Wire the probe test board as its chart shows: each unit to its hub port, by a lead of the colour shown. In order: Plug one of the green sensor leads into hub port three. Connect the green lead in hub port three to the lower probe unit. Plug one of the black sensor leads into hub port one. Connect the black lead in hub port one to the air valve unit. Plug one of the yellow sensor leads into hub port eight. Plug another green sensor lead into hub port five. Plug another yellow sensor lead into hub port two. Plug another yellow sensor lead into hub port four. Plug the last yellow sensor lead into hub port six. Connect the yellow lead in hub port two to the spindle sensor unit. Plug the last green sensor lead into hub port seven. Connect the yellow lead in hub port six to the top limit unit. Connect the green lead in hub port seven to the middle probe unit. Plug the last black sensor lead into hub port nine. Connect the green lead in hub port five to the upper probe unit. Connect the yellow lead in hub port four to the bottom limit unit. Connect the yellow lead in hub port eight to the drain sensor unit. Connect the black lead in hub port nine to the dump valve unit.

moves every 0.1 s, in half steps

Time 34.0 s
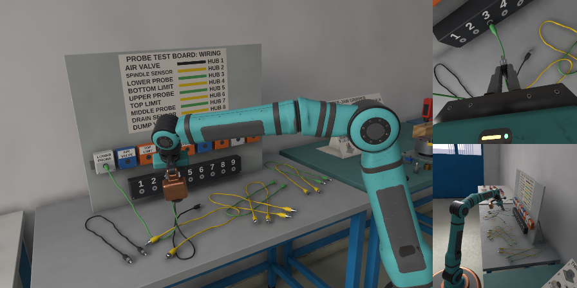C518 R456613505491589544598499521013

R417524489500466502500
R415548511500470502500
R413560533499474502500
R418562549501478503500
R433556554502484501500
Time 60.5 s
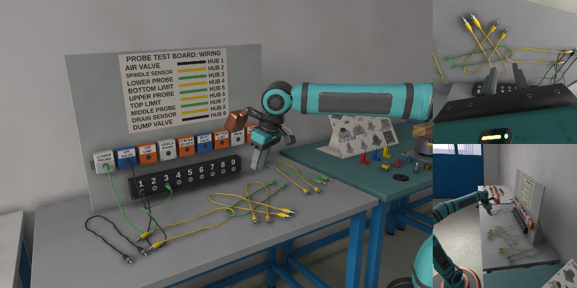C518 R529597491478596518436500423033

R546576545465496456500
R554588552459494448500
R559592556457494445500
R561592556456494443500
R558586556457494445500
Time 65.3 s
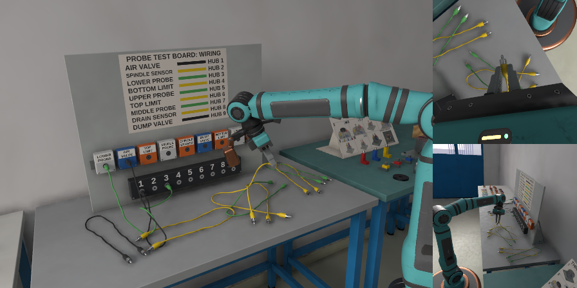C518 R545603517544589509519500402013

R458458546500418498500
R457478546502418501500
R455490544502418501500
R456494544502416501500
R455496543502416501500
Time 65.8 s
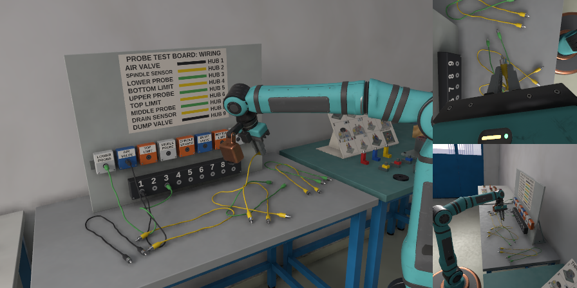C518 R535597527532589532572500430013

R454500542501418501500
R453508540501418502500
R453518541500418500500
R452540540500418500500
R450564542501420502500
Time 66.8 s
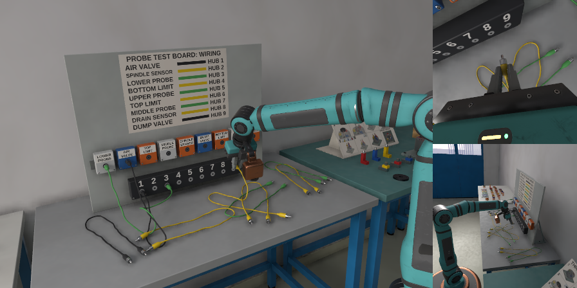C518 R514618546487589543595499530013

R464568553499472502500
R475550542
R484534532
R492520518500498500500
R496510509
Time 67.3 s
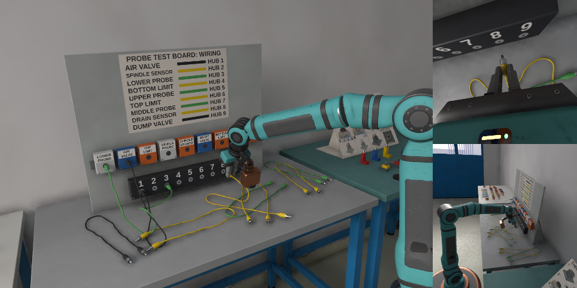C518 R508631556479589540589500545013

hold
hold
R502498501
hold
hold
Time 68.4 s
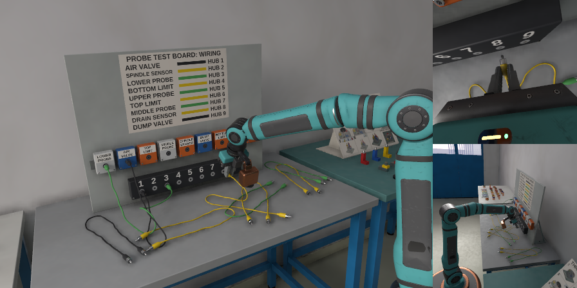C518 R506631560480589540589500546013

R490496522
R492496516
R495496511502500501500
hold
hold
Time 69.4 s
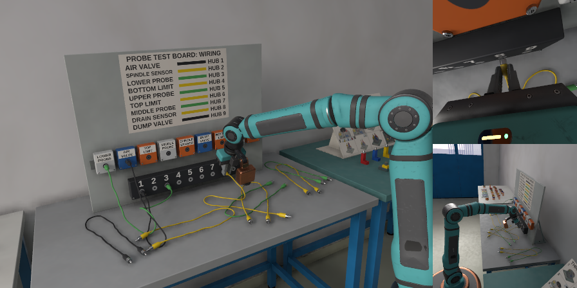C518 R504631564480590540589500545013

hold
hold
hold
R499498502
R502498496
hold
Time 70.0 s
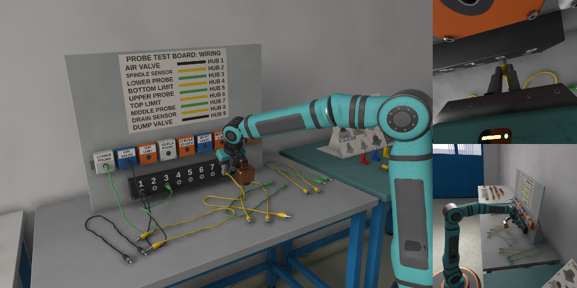C518 R503631564480589540589500545013

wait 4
R503496495
hold
hold
R502498496497500501520
hold
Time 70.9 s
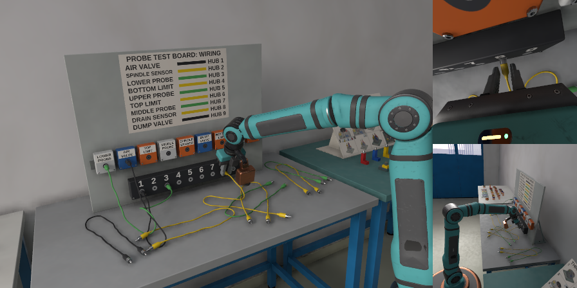C518 R503631564479589541589500545023

hold
R500498500500500500500
hold
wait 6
R502498501
hold
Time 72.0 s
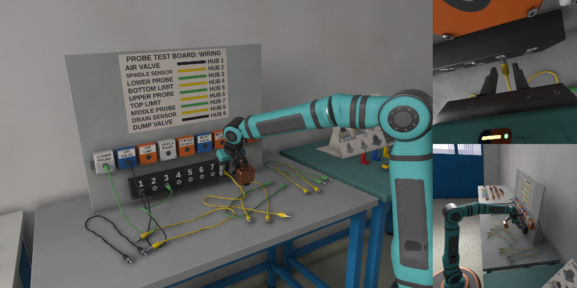C518 R503631564479589540589500545033

hold
hold
R504494497
R506490492
R510482483
R517474468
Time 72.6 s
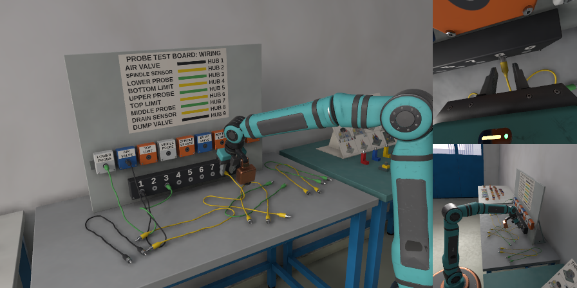C518 R504630563479589540589500545033

R528464456500502500500
R541452442500508500500
R552442432500516500500
R566434427500526500500
R575428430500534500500
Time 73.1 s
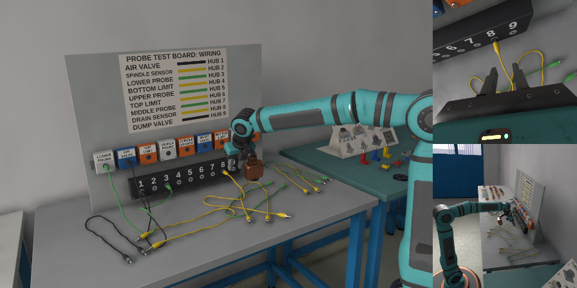C518 R514619550483589543593500536033

R580418441500544500500
R582412455500550500500
R579414475498560500500
R579428491498566500500
R576464507500572498500
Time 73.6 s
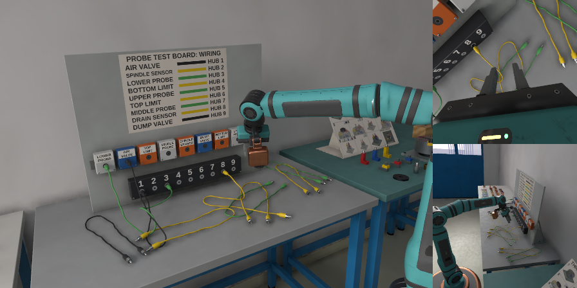C518 R529604543498589545600501502033

R574506515500574498500
R571552520500574498500
R565582524500572500500
R552594535500564500500
R539592546500556500500
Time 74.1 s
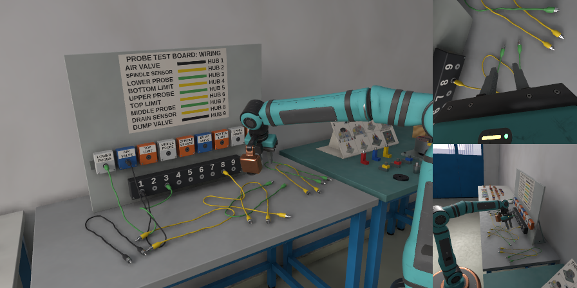C518 R544616548523589539586501448033

R522576552499544498500
R512556548502534499500
R505532535502520499500
R502516520500510500500
R500504508500504500500
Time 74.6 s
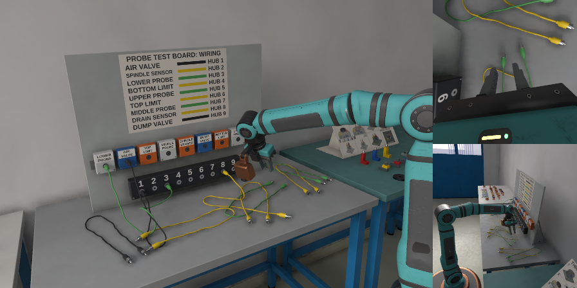C518 R546626556531589533574500433033

hold
hold
hold
R506506503500504500500
R507518507500510500500
R510538516500520500500
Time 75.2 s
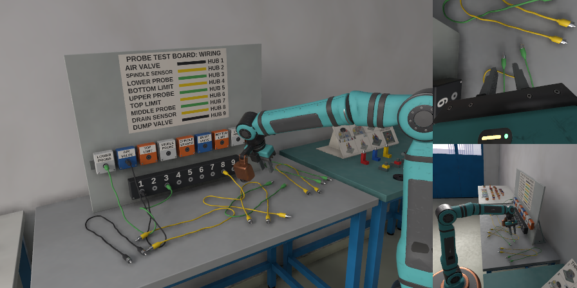C518 R546627557531589533572500431033

R510556524500526500497
R512564525500528500500
R510564522500526500500
R507556513500518500500
R504546508
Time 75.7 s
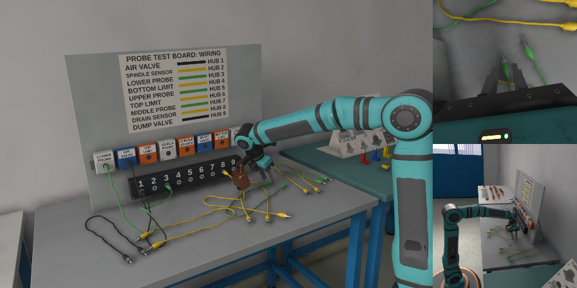C518 R548641562537589526558500418030

R503532502
R503520499
hold
hold
hold
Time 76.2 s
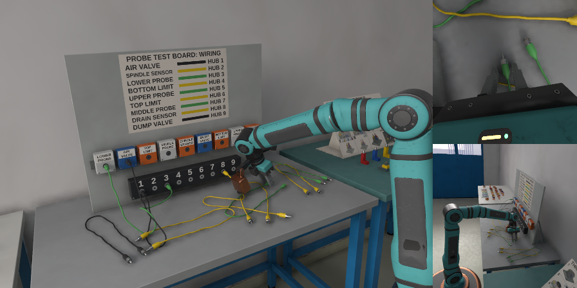C518 R548644562537589526557500418030

R501498498500500500470
hold
hold
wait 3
R501496498
R501492498
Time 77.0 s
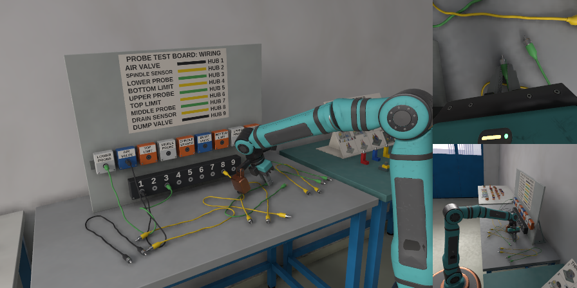C518 R548644562537589526557500418013

R501482496
R501468491500498500500
R501452477500494500500
R501440458500490500500
R500430435502484501500
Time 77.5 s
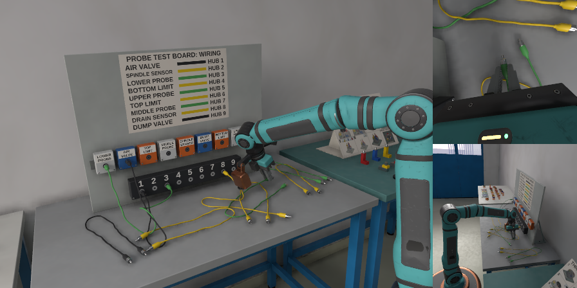C518 R548638559537589527560500420013

R494422421502478501500
R480416419500470500500
R466410427500464500500
R448402444498460499500
R436396457500458500500
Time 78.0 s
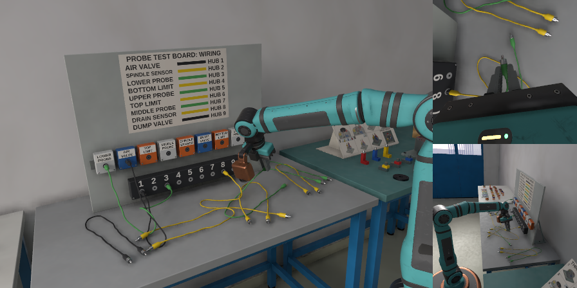C518 R541618543529589536578500437013

R425394466500454500500
R420396467500452500500
R410410466500446500500
R400430462500442500500
R387458458500436500500
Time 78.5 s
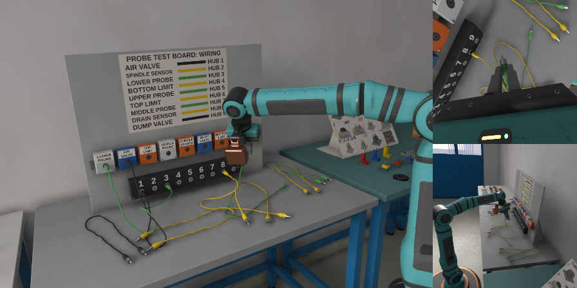C518 R522599536514589544596500471013

R381484454500432500500
R382514453501432502500
R388542455498434502500
R399566462498442502500
R408584475498448502500
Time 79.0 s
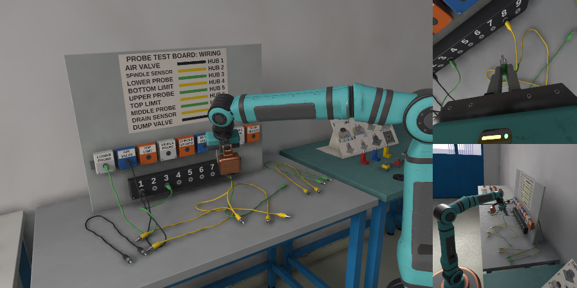C518 R500604528495589545599499513013

R412590493500456502500
R414588513500460502500
R417580535500466502500
R422572550499472502500
R435562555499482502500
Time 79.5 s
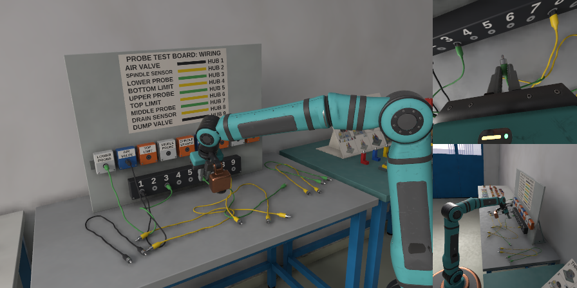C518 R480623532481589541591500542013

R448552552500488500500
R467540545
R481530533
R491518520
R498508510
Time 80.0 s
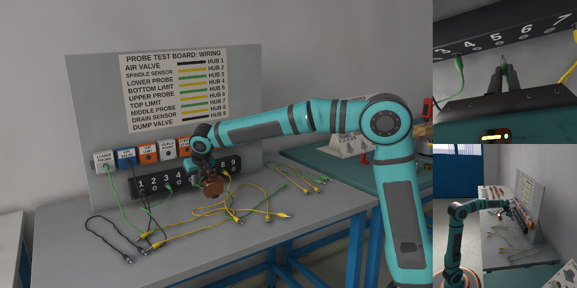C518 R474631540480589540589500545013

R500502504
hold
hold
hold
hold
hold
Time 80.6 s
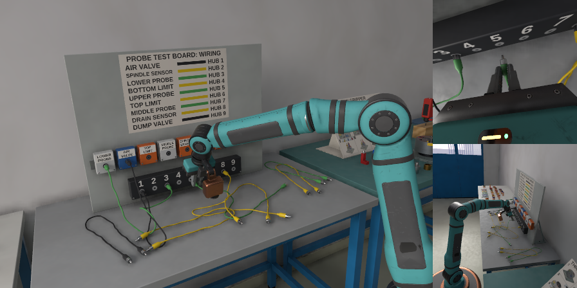C518 R474631540480589540589500545013

R499498506
R494498513501500503500
R491498520
R489496524
R491496524
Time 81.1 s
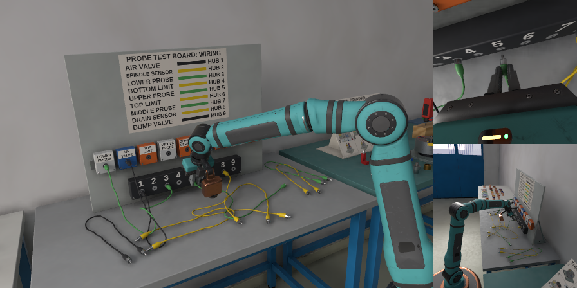C518 R473631542479589541589500545013

R492496523
R492498521
R491498520
R491498520500500500500
R491498518
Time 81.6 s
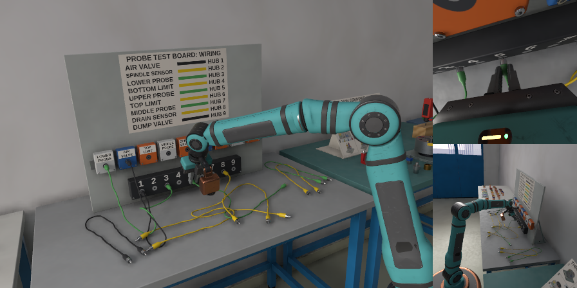C518 R471631546479589540589500545013

hold
R498498510
hold
hold
R501498503
R501498498
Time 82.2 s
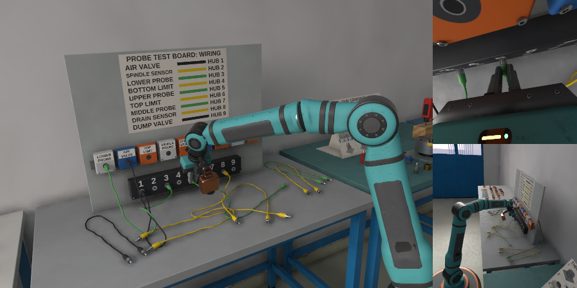C518 R470631547480590540589500545013

R502498496
hold
hold
R503496499500500500520
R502498501
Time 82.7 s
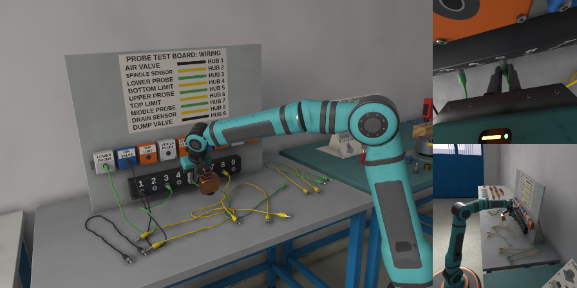C518 R470631547479589540589500545014

hold
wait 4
R503496499
R504494497
R507488490
R513480482
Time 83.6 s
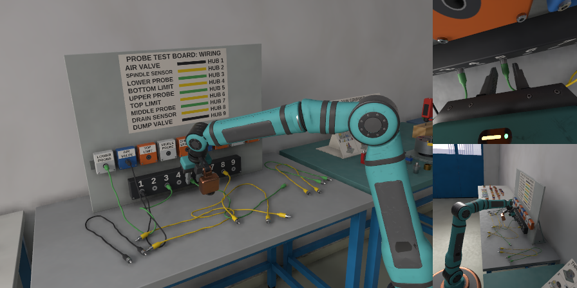C518 R470631547479589540589500545033

R522470464500502500500
R528458449500506500500
R535444430500518500500
R539430419498532499500
R543420410498548499500
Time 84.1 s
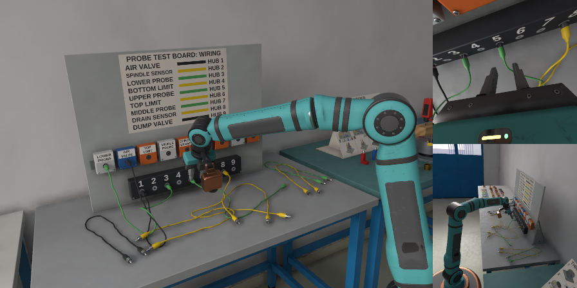C518 R476622535483589542593500538033

R543410407496562500500
R541404410496576501500
R535402417494584501500
R528414426494592500500
R523432435494598500500
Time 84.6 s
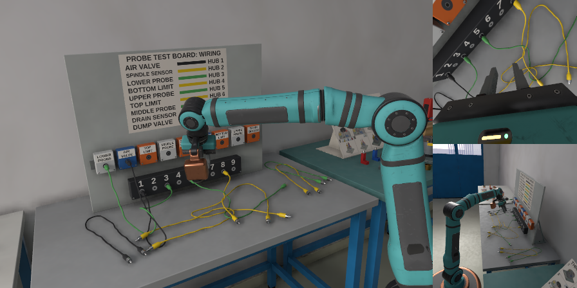C518 R483605519502590543600501492033

R518456440494600501500
R515474443494602502497
R513488442495602503500
R512494440494602502500
R510498441494602503500
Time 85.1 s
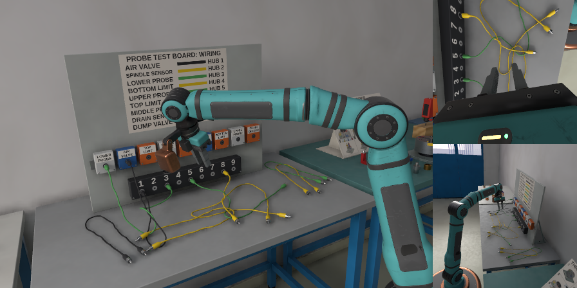C518 R486598504529593525564501423030

R508498441496602505500
R507498439497602505500
R506498440498602506500
R505500440499602506500
R504500442500602506497
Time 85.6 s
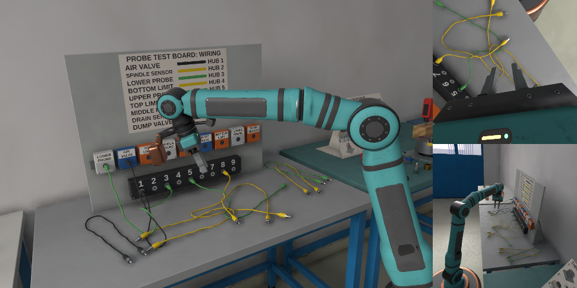C518 R487598492534594499494501400030

R501498444500600506500
R498496447501600506500
R493496455502600506500
R489498465501602506500
R483498475502602506500
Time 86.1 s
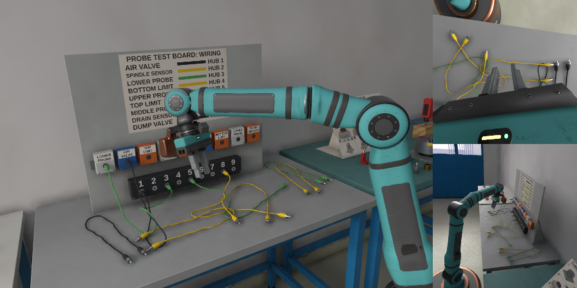C518 R486598481521595479429500430027

R480496484504602504500
R477496491505600503500
R471500499504600502500
R468502507504600501500
R467508513506600501497
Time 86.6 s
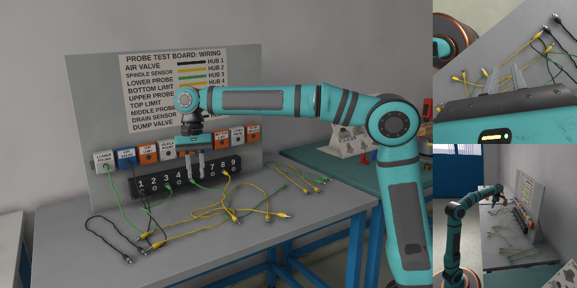C518 R480598480501596474400500497027

R468526516506600500500
R468548518506600499500
R466574518504598499500
R469590519504594498500
R475588516503580498500
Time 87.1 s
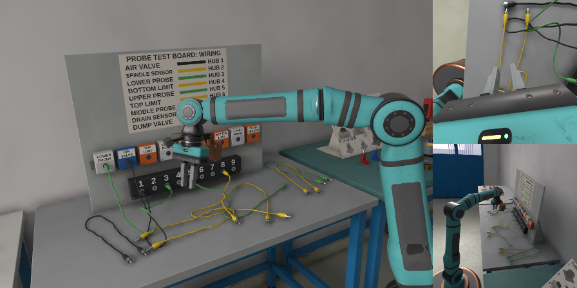C518 R473607483487597481419500559024

R482574513504564499500
R489548509503542500500
R495526506503524500500
hold
hold
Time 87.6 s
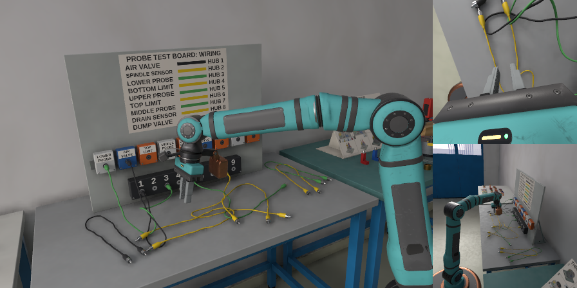C518 R469620485482598489446500584024

hold
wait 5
R496504502
R485514502499502497500
R466534505500502496500
R449550507503502495500
